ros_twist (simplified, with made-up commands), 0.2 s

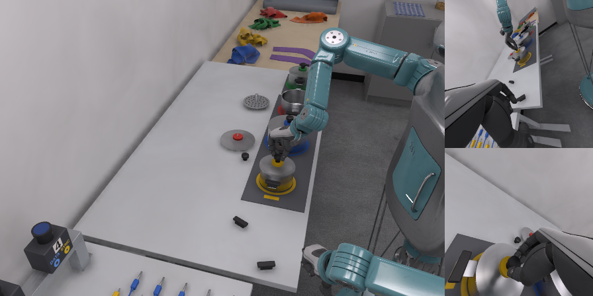R 477 -224 974, 0 0 -100, 71 -71 0, 19, tips 15 28 124, 18 64 125, 3 60 125. L 441 297 1009, 0 0 -100, -35 94 0, 29, tips 16 -17 107, 16 -77 107, 6 -44 74. Base. Camera 642 836 1796, 2 -80 -60, -100 -3 0

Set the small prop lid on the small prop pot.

right_twist: {linear: {x: 0.000, y: -0.001, z: -0.006}, angular: {x: 0.00, y: 0.00, z: 0.00}}
right_gripper: {position: 0.005}
right_thumb: {thumb_x: 0.000, thumb_y: 0.000, thumb_z: 0.000}
right_index: {index_x: 0.000, index_y: 0.000, index_z: 0.000}
right_middle: {middle_x: 0.000, middle_y: 0.000, middle_z: 0.000}
left_twist: {linear: {x: 0.000, y: 0.000, z: 0.000}, angular: {x: 0.00, y: 0.00, z: 0.00}}
left_gripper: {position: 0.029}
left_thumb: {thumb_x: 0.000, thumb_y: 0.000, thumb_z: 0.000}
left_index: {index_x: 0.000, index_y: 0.000, index_z: 0.000}
left_middle: {middle_x: 0.000, middle_y: 0.000, middle_z: 0.000}
cmd_vel: {linear: {x: 0.000, y: 0.000}, angular: {z: 0.00}}
